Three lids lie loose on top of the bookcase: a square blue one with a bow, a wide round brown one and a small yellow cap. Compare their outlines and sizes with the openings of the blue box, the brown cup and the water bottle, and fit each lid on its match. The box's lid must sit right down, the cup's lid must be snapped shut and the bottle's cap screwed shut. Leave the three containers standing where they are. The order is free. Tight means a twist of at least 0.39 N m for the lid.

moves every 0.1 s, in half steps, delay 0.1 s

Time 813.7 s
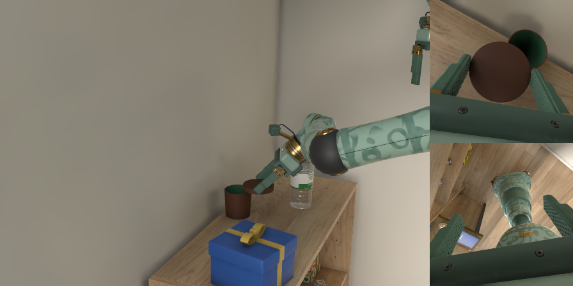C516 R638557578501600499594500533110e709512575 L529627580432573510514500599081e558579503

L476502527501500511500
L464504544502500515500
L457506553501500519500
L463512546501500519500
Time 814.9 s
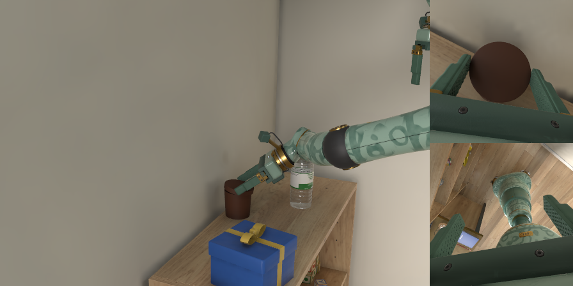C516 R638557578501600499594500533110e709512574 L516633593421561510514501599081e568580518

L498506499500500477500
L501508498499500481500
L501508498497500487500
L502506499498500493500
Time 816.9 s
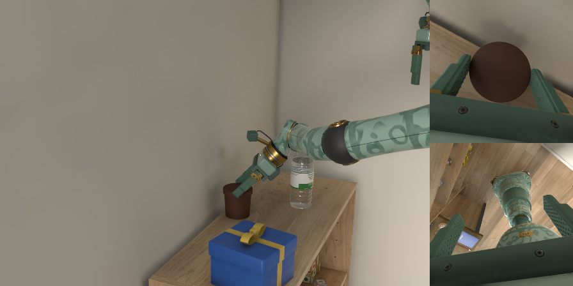C516 R638557578501600499594500533110e709512574 L516634593432573509514501599081e568578519

L502488499
hold
hold
hold
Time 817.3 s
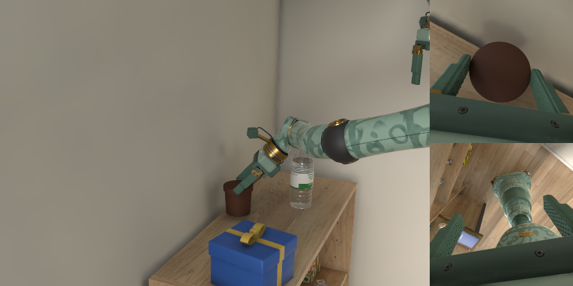C516 R638557578501600499594500533110e709512574 L516633593432573509514501599081e568578518

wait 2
L501496498
hold
L501498498
hold
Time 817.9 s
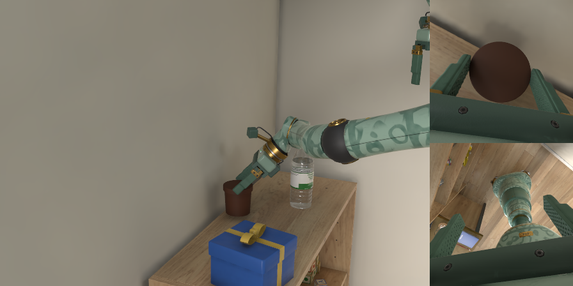C516 R638557578501600499594500533110e709512574 L516633593432573509514501599081e568578518

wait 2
L501504498
L501510498
L500510500
L502506501
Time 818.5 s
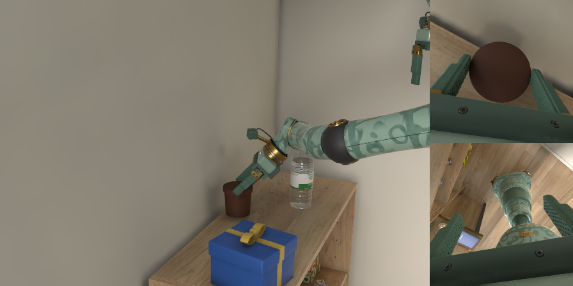C516 R638557578501600499594500533110e709512574 L516634593432573509514501599081e568579518

hold
L502500499500500500519
hold
hold
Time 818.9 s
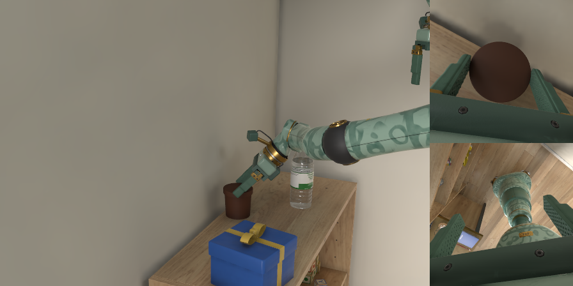C516 R638557578501600499594500533110e709512574 L516635593432573509514501599098e568579519

hold
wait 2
L504486499
L512470495501500498500
L525448482502500494500e467480469
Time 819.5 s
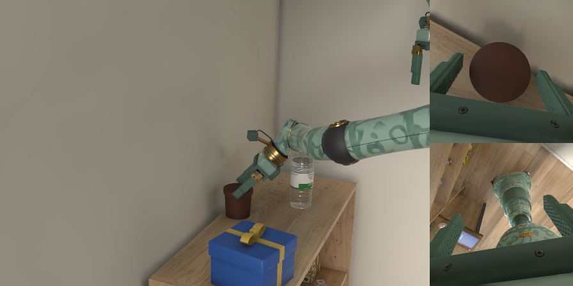C516 R638557578501600499594500533110e709512575 L517633593432573509514501599100e567578517

L538434466499500489500
L544424451497500487500
L546424442498500483500
L549424438497498481500
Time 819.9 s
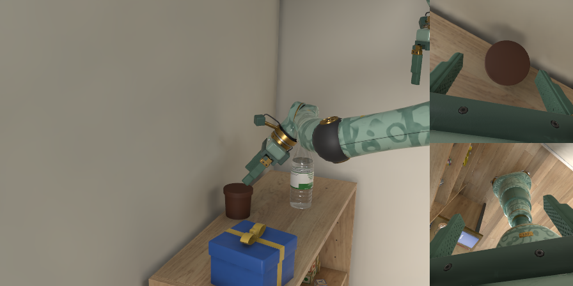C516 R638557578501600499594500533110e709512575 L525619585438578509515500599100e558573506

L549428438497498481500
L543444447496500483500
L533464459495500486500
L521482476496498491500
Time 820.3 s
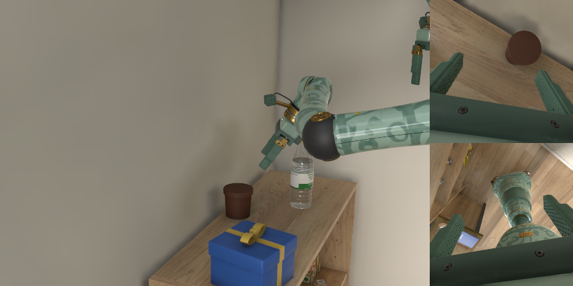C516 R638557578501600499594500533110e709512575 L534606574447585508515500599100e553569497

hold
hold
hold
hold
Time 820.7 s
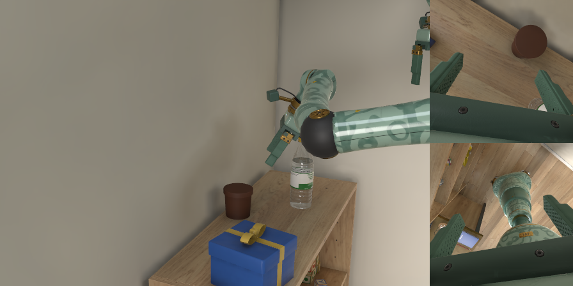C516 R638557578501600499594500533110e709512575 L535605572450586507514500599100e552568497

hold
hold
hold
hold
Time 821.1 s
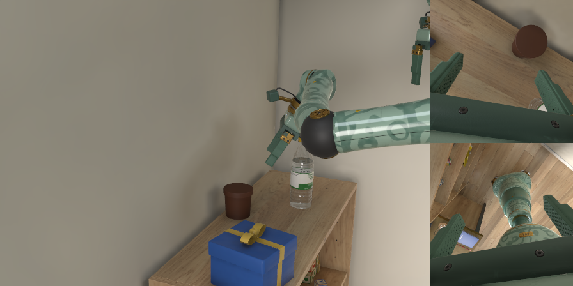C516 R638557578501600499594500533110e709512575 L535605572450586506514501599100e552568497

hold
hold
hold
hold
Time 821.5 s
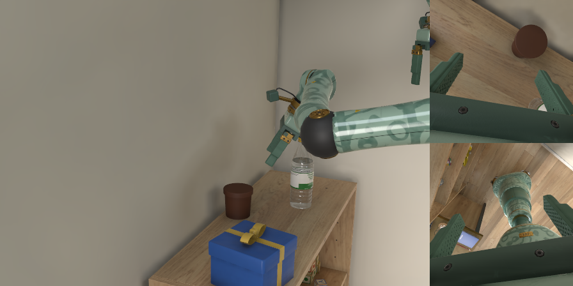C516 R638557578501600499594500533110e709512575 L535605572450586506514501599100e552568497

done
